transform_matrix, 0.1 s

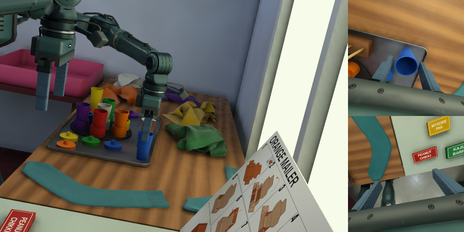R 378 -381 1033, 0 0 -100, 0 -100 0, 110. L 560 14 862, -1 0 -100, 1 -100 0, 55. Base. Camera 610 -1282 1292, 2 96 -27, 98 3 18
right matrix: 1.000 -0.001 0.000 0.378 -0.001 -1.000 0.000 -0.381 0.000 0.000 -1.000 1.033; gripper: 0.110
left matrix: 1.000 0.013 -0.014 0.560 0.013 -1.000 -0.004 0.014 -0.014 0.004 -1.000 0.862; gripper: 0.055
base: 0.000 0.000 0.000

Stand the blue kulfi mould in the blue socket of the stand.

right matrix: 1.000 0.000 0.000 0.378 0.000 -1.000 0.000 -0.381 0.000 0.000 -1.000 1.033
left matrix: 1.000 0.012 -0.009 0.560 0.012 -1.000 -0.002 0.013 -0.009 0.002 -1.000 0.863
